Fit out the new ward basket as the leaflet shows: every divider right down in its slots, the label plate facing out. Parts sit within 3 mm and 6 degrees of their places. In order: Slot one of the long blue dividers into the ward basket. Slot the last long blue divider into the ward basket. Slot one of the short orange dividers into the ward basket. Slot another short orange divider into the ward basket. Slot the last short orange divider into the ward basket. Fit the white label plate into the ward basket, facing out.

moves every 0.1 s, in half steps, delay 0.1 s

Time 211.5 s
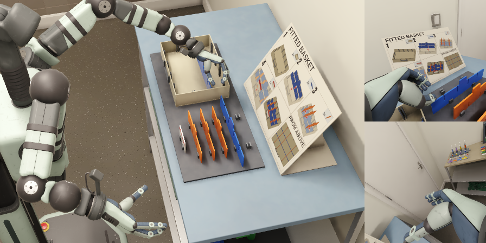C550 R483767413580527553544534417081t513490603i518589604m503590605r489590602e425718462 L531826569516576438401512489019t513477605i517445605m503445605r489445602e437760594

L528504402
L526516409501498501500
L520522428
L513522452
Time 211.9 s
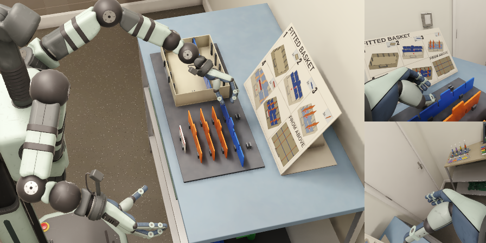C550 R483767413580527553544534417081t513490603i518589604m503590605r489590602e425718462 L537828548516577438401511488019t513477605i517445605m503445605r489445602e443760582

L505516476
L500506492
hold
hold
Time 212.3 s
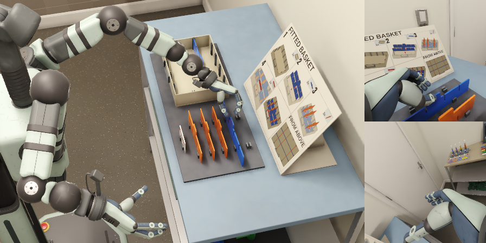C550 R483767413580527553544534417081t513490603i518589604m503590605r489590602e425718462 L539832541516577438401511488019t513477605i517445605m503445605r489445602e446763578

hold
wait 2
L497498506
hold
hold
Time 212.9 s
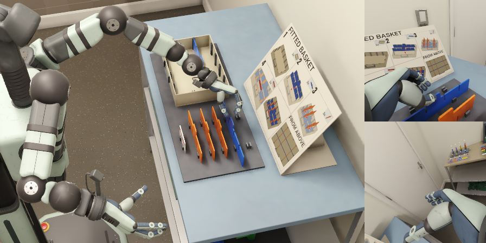C550 R483767413580527553544534417081t513490603i518589604m503590605r489590602e425718462 L539832541516577438401511488019t513477605i517445605m503445605r489445602e446763578

hold
L499508499
L499518496
L497528491
